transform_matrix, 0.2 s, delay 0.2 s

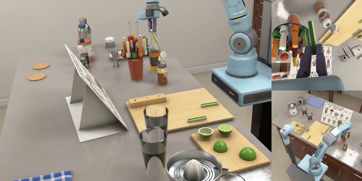R 503 -77 261, 11 33 -94, -71 69 16, 11. Base. Camera 930 1490 714, -18 -89 -43, -97 23 -8
matrix: -0.699 -0.707 0.110 0.503 -0.645 0.689 0.331 -0.077 -0.310 0.161 -0.937 0.261; gripper: 0.011
base: 0.000 0.000 0.000

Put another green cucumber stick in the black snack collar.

matrix: -0.547 -0.799 0.250 0.541 -0.671 0.597 0.440 -0.152 -0.501 0.073 -0.862 0.275; gripper: 0.007
